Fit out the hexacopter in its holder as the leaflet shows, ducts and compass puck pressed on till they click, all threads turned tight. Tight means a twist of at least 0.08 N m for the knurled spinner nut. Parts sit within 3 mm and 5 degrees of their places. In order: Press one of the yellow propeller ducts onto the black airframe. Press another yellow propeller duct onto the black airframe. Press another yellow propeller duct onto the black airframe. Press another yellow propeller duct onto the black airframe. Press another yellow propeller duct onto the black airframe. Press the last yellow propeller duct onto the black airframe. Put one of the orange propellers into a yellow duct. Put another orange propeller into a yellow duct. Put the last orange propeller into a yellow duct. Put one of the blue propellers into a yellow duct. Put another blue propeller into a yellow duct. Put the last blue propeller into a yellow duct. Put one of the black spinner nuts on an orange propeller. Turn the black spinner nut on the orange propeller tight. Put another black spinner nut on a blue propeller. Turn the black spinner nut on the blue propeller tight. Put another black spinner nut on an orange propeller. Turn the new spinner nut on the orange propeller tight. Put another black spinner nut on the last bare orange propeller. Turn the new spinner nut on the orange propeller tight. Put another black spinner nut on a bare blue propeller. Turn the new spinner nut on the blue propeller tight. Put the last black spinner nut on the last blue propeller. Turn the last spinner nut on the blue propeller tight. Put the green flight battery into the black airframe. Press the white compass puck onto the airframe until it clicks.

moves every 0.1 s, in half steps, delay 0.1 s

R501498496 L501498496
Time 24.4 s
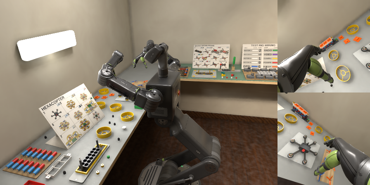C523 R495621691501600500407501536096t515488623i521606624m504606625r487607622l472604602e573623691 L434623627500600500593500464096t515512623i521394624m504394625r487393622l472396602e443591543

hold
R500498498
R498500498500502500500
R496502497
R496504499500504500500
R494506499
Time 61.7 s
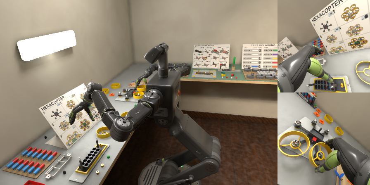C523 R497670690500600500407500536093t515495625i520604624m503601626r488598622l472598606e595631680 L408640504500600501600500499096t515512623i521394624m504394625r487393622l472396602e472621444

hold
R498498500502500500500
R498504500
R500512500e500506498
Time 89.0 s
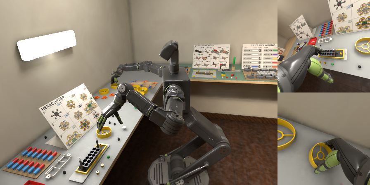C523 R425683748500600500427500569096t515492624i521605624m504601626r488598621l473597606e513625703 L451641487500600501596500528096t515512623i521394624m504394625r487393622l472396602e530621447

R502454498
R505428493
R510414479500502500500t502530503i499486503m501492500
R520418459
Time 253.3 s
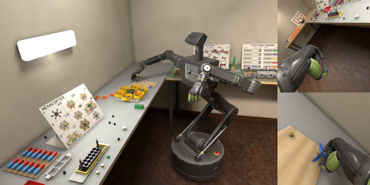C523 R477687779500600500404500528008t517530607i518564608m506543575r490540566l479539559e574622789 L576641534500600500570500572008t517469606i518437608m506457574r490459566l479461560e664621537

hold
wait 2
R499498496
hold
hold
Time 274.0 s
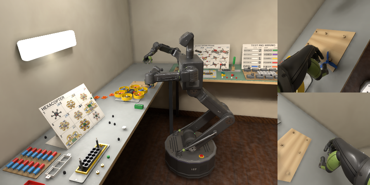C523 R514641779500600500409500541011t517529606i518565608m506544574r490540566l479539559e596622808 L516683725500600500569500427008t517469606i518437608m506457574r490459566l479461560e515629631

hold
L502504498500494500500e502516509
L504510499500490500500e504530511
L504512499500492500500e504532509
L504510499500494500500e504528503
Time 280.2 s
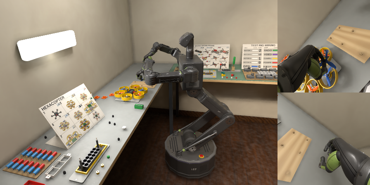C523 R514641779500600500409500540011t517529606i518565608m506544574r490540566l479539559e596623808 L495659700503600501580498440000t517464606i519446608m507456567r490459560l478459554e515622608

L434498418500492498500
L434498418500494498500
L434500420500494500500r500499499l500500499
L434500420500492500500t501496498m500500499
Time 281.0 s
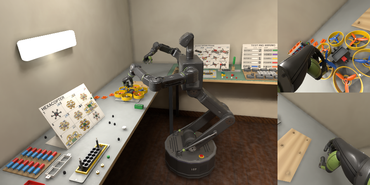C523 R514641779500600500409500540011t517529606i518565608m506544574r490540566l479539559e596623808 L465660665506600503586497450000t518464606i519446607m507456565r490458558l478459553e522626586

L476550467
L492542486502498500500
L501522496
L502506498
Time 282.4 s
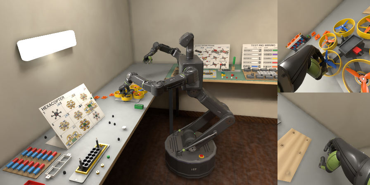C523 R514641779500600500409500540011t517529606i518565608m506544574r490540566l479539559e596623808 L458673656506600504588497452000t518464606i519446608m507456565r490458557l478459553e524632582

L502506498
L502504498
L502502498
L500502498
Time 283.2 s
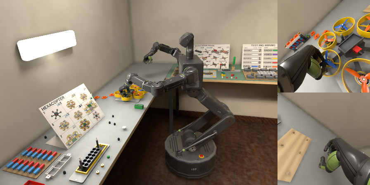C523 R514641779500600500409500540011t517529606i518565608m506544574r490540566l479539559e596623808 L458675656506600504588497452000t518464606i519446608m507456565r490458557l478459553e524633582

L502500498
L502502498
hold
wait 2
L502502498
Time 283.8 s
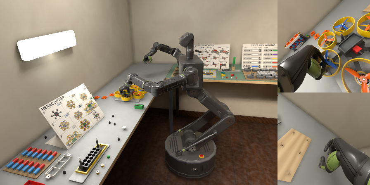C523 R514641779500600500409500540011t517529606i518565608m506544574r490540566l479539559e596623808 L459675656506600504588497452000t518464606i519446608m507456565r490458557l478459553e524633582

L502506498
L502508498
L502506498498500500500t500497499
L500502498491500502500t500499500i500501500
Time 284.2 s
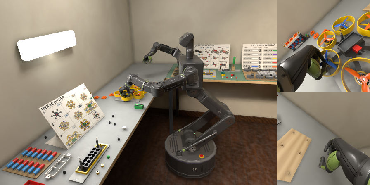C523 R514641779500600500409500540011t517529606i518565608m506544574r490540566l479539559e596623808 L459677656506600504588497452000t518464606i519446608m507456565r490458557l478459553e524634582

L500498498489500504500t500501500i500499500
L502496498491500502500t500503500i500497500
L502498498t500505500i499495500
Lt500506501i499492500m500501504r500501504l501501502
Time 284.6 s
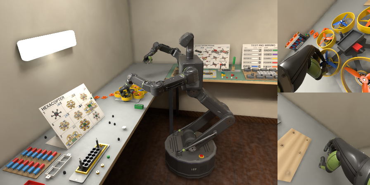C523 R514641780500600500409500541011t517529606i518565608m506544574r490540566l479539559e596623808 L459677656504600497588495452001t518466606i519444608m507456565r490458557l478459553e523633583

Lt500502500i499494500m500500506l501502503
Lm500500506l501502503
Lm500500505r500500502l501501503
Lm500500502r500500502l500500502
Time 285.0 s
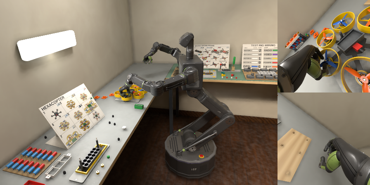C523 R514641779500600500409500540011t517529606i518565608m506544574r490540566l479539559e596623808 L458677656504600497588495452007t518469607i518437608m507456572r490459562l479461556e523633584

Lt500501500i500499500m499500502r500500502l500500502
L500496498r500500502l500500502
L500494498t500502500i500498500m500500501r500500502
L501492496r500500502
L501492496
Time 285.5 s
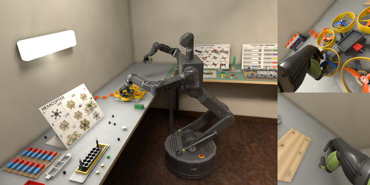C523 R514641779500600500409500540011t517529606i518565608m506544574r490540566l479539559e596623808 L458677656505600497588495452009t518470606i518436608m506456574r490459564l478461559e523633584

L501492496r500501501l500500501
L501490496
L500486498
L502486498
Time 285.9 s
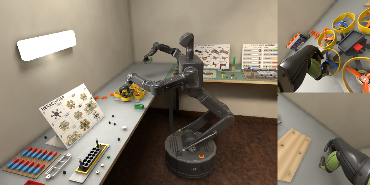C523 R514641779500600500409500540011t517529606i518565608m506544574r490540566l479539559e596623808 L458676655505600497588495452010t518471606i518435608m506456574r490460566l478461560e523632584

hold
hold
hold
L500480498
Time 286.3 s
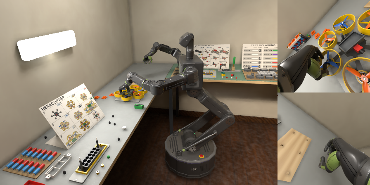C523 R514641779500600500409500540011t517529606i518565608m506544574r490540566l479539559e596623808 L458674655504600497588495452010t518471606i518435608m506456574r490460566l478461560e523631584

L500462498
L502458498
L502466498
L502480498
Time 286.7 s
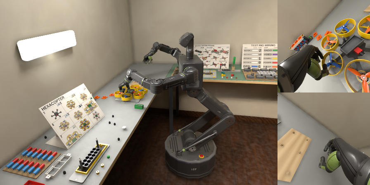C523 R514641779500600500409500540011t517529606i518565608m506544574r490540566l479539559e596623808 L458667655504600497588495452010t518471606i518435608m506456574r490460566l478461560e523629584

hold
L500498498
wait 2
Lt500503504i499496506m500500505
Lt500513514i500483515m499495523
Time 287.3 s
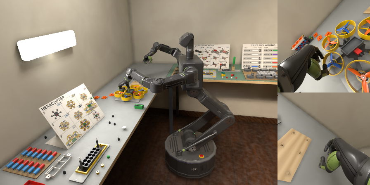C523 R514641779500600500409500540011t517529606i518565608m506544574r490540566l479539559e596623808 L458666655505600497588495452011t518471607i518435608m506456574r490460566l478461560e523628584

Lt501529517i502469516m498475542
Lt499533511i506467508m497451542
Lt498526503i506481502m501445526
Lt497513499i504491499m503463508
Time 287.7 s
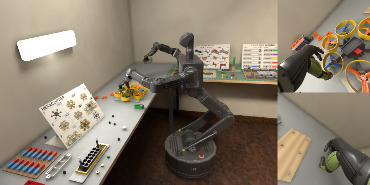C523 R514641779500600500409500540011t517529606i518565608m506544574r490540566l479539559e596623808 L458666655504600497588495452088t517507624i522397625m504411625r490460566l478461560e523628584

Lt498505499m502483500
hold
L503494496t500495501i500507501m500505499
L501474494502494502500t500489501i500516501m500511500
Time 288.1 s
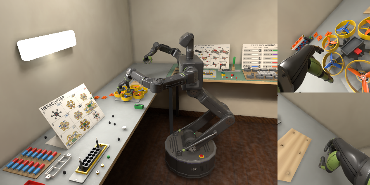C523 R514641779500600500409500540011t517529606i518565608m506544574r490540566l479539559e596623808 L458666655505600497588495452096t515511623i523395624m506395625r490460566l478461560e523628584

L499452486502486502500t500486501i500515501m500512500
L493440464499478504500t500488500i500512500m500512500
L484440444499470504500t500489500i500512500m500512500
L478454425499464504500t500488500i500511500m500512500
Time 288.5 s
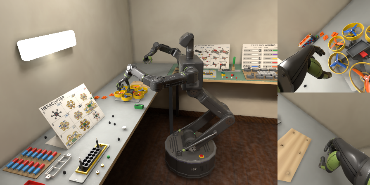C523 R514641779500600500409500540011t517529606i518565608m506544574r490540566l479539559e596623808 L457656650502600498593497464069t515495625i523414625m506410625r490460566l478461560e523623583

L475472414499462504500t500488500i500512500m500512500
L474488410501464504500t500490500i500512500m500512500
L472494409501464504500t500491500i500511500m500512500
L473498407499464504500t500491500i500506500m500507500
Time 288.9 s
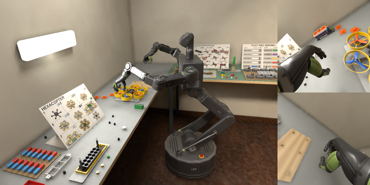C523 R514641779500600500409500540011t517529606i518565608m506544574r490540566l479539559e596623808 L451651631500600499600500492039t515482625i523429626m506426625r490460566l478461560e527620577

L473498407499464504500t500497500i500503500m500505500
L474500410499464504500t500496500m500503500
L474504410499464504500t500498499i500502499
L475516414499464504500t500493498i500504499m500503499r500499498l501499498
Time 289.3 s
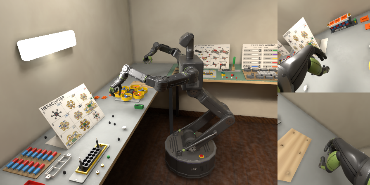C523 R514641779500600500409500540011t517529606i518565608m506544574r490540566l479539559e596623808 L444651611498600498598502520027t515475625i523434626m506433625r490460566l478461560e530620572

L477532416499464504500t500498500i500501500m500501500r500499500l501499500
L480552431499464506500t500495499i500501500m500502499r500500499l501499499
L485570448499464506500t500495499i500501499m500502499r500500497l500500497
L492580468499464504500t500501500i500498500m500499500r500501501l500500501
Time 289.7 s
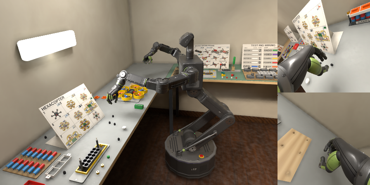C523 R514641779500600500409500540011t517529606i518565608m506544574r490540566l479539559e596623808 L439660595495600497589505546019t515470623i523436625m506435625r490459565l479460559e531623571

L495578485499468504500r500500502
L499568494499480504500t500504501r500500502l500500502
L502548498500492502500
L502522500
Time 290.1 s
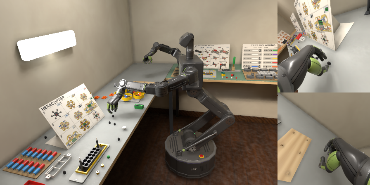C523 R514641779500600500409500540011t517529606i518565608m506544574r490540566l479539559e596623808 L438676591494600496578507562023t515472624i523434625m506434625r490460566l479461560e530630573

L502506500
hold
hold
L497508495498498500500
L491518492
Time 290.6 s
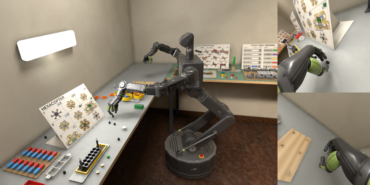C523 R514641779500600500409500540011t517529606i518565608m506544574r490540566l479539559e596623808 L438679592494600496578507562023t515472624i523434625m506434625r490460566l479461560e529631573

L495522495
L501520496
L502512498
hold
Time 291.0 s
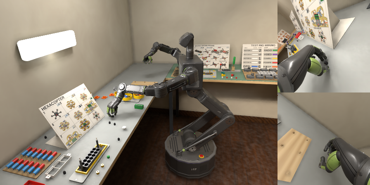C523 R514641779500600500409500540011t517529606i518565608m506544574r490540566l479539559e596623808 L437683591494600495577508563023t515473624i523434625m506434625r490460566l479461560e529633575

hold
L500500500500500498500
hold
hold
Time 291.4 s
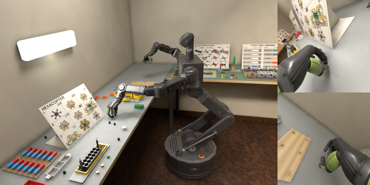C523 R514641779500600500409500540011t517529606i518565608m506544574r490540566l479539559e596623808 L437684591495600495577507563023t515472624i523434625m506434625r490460566l479461560e528633575

Lt500500501
hold
Lt500496500i500504500m500504500
L502500498t500494500
Li500504500m500504500
Lt500495500i500504500m500504500
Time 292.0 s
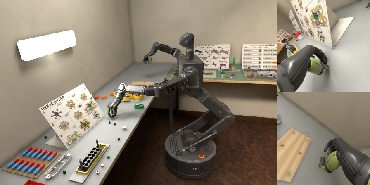C523 R514641779500600500409500540011t517529606i518565608m506544574r490540566l479539559e596623808 L437684591495600495577507563016t515468625i523438625m506437625r490460566l479461560e528633575

Lt500495499i500504500m500504500
Lt500495500i500504500m500504500
Lt500497500i500504500m500504500
Lt500501500i500504500m500499500
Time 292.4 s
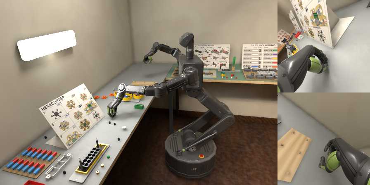C523 R514641779500600500409500540011t517529606i518565608m506544574r490540566l479539559e596623808 L437684591495600495577507563008t515465625i524442625m506441625r490460566l479461560e528633575

Lt500497499i500501500m500501499
Lt501492497i499502499m500503498r500500499l500500499
Lt501488496i499503498m500506498r500500497l501500497
hold
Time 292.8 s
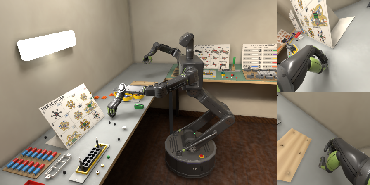C523 R514641779500600500409500540011t517529606i518565608m506544574r490540566l479539559e596623808 L437684591495600495577507563007t515463624i523443625m506441625r490460565l478461559e528633575

Lt501491497i499504498r500500497l501499497
Lr500500497
Lr500500497l500500498
L502494498r500500497l500500498
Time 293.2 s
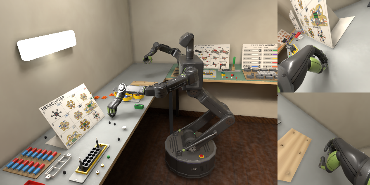C523 R514641779500600500409500540011t517529606i518565608m506544574r490540566l479539559e596623808 L437684591495600495577507563006t515463624i523443625m506442625r490460561l479460555e528633575

L502474498
L502448500r500499497l500499498
L502424502500496502500
L505406505500494500500
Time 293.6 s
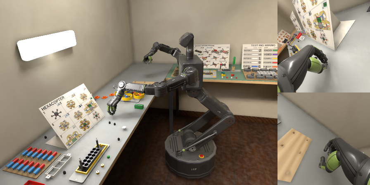C523 R514641779500600500409500540011t517529606i518565608m506544574r490540566l479539559e596623808 L437676591495600495577507563006t515463624i523443625m506442625r490459558l479459553e528631575

L515402517500494500500t500491498r499499499l500499498
L525408531500494500500
L537426552500494500500
L549446566500492500500r500499499
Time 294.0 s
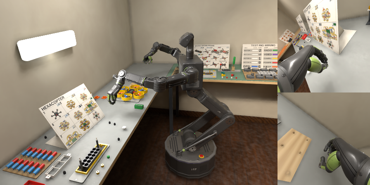C523 R514641779500600500409500541011t517529606i518565608m506544574r490540566l479539559e596623808 L440656596494600495574507567006t515463624i523443625m506442625r490458557l478458551e528622576

L555468575500492500500
L558486580500494498500
L559494584500494498500
L561498587500492498500e486478530
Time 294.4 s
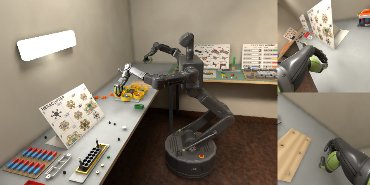C523 R514641779500600500409500540011t517529606i518565608m506544574r490540566l479539559e596623808 L452650613495600495570508571006t515463624i523443625m506441625r490458556l478458551e526619578

L559500584500492500500e487460534
L561500585500494500500e488450541
L561500585502494498500e489444549
L560498582502492498500e491440557
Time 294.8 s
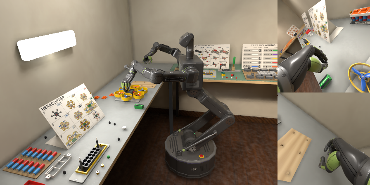C523 R514641779500600500409500540011t517529606i518565608m506544574r490540566l479539559e596623808 L465650633495600494566508574006t515463624i523443625m506441625r490458556l478458551e523611586

L560500582500492498500e494440566
L560502582500494498500e497442573
L560512582500494500500e500446577
L555526575500494500500e501458580
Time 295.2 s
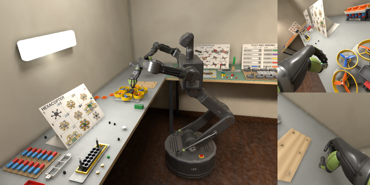C523 R514641779500600500409500540011t517529606i518565608m506544574r490540566l479539559e596623808 L478651652495600494562508578006t515463624i523443625m506441625r490458556l478458551e522598600

L544546559502494498500e495488568
L531560542502494498500
L518560522
L507546505
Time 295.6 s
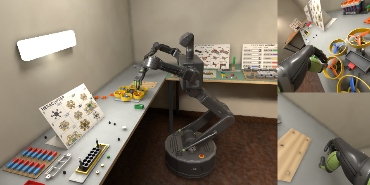C523 R514641780500600500409500541011t517529606i518565608m506544574r490540566l479539559e596623808 L487662664496600494559507581006t515463624i523443625m506441625r490458556l478458551e521595615

L502524498
hold
hold
hold
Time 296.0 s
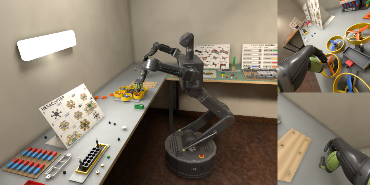C523 R514641779500600500409500540011t517529606i518565608m506544574r490540566l479539559e596623808 L487667664496600494559507581006t515463624i523443625m506441625r490458556l478458551e519598616

L500502500
L500508500
L500508500
L500504498
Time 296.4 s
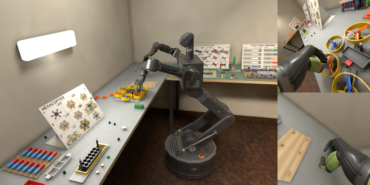C523 R514641779500600500409500540011t517529606i518565608m506544574r490540566l479539559e596623808 L487669665496600494559507581006t515463624i523443625m506441625r490458556l478458551e519599616

L502504498
L502504498
L502504498i500503499m500506497r500499500
L502506498
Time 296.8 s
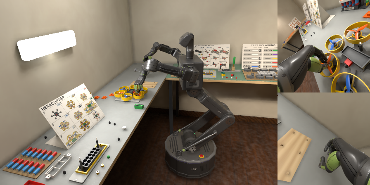C523 R514641779500600500409500540011t517529606i518565608m506544574r490540566l479539559e596623808 L487670665496600494559507581006t515463624i523443625m506442625r490458556l478458551e519600617

hold
L501504496
hold
hold
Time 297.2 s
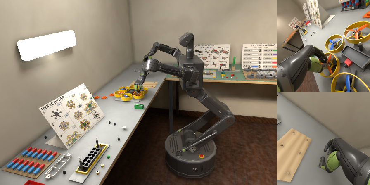C523 R514641779500600500409500540011t517529606i518565608m506544574r490540566l479539559e596623808 L487670665496600494559507581005t515463624i524443625m506442625r490457556l478458551e518600617

L502494498
L502486498
L502486498
L503492496
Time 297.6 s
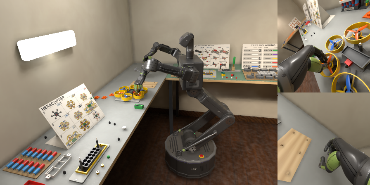C523 R514641779500600500409500540011t517529606i518565608m506544574r490540566l479539559e596623808 L487669665496600494559507580005t515463624i524443625m506442625r490457556l478458551e519599617

hold
hold
L503500496507500503500
L503502494513500507500
L503502494511500506500
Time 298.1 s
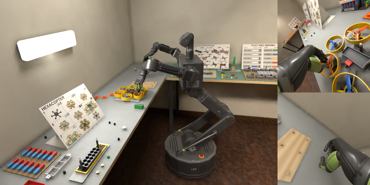C523 R514641779500600500409500540011t517529606i518565608m506544574r490540566l479539559e596623808 L487668665495600496559506581005t515463624i524443625m506442625r490457556l478458551e519599615

L503502496
L502504498
L502504498
L502504498
